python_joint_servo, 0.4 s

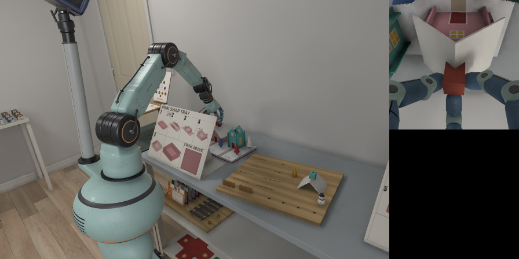R joints -17 45 81 -24 30 -24, 651 152 133, 38 -7 -92, 50 86 14, 17, tips 0 -19 146, 17 10 146, -10 6 143. Torso joints 306. Base. Camera -400 -899 701, 59 72 -38, 74 -66 -10
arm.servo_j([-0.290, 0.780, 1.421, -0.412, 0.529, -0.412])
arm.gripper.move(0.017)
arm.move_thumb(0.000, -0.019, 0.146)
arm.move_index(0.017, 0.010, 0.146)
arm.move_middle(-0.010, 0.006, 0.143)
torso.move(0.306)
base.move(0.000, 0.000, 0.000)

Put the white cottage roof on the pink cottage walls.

arm.servo_j([-0.290, 0.780, 1.422, -0.412, 0.528, -0.412])
arm.gripper.move(0.044)
arm.move_thumb(0.000, -0.033, 0.146)
arm.move_index(0.029, 0.017, 0.146)
arm.move_middle(-0.025, 0.014, 0.145)
